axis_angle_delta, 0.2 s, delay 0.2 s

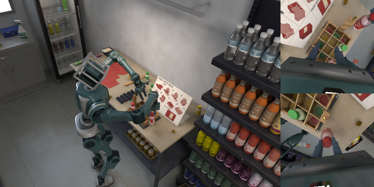R 469 -223 1041, 1 -1 -100, 91 -42 1, 29. L 479 -13 1052, 29 -33 -90, -75 -66 0, 48. Base. Camera -105 -1332 2331, 29 70 -65, 93 -36 3

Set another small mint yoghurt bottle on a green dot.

right position: -2.9 7.8 0.1; rotation: 0.00 0.00 -1.00 0.5; gripper: 2.6
left position: 6.2 8.0 0.7; rotation: 0.26 0.27 0.93 8.9
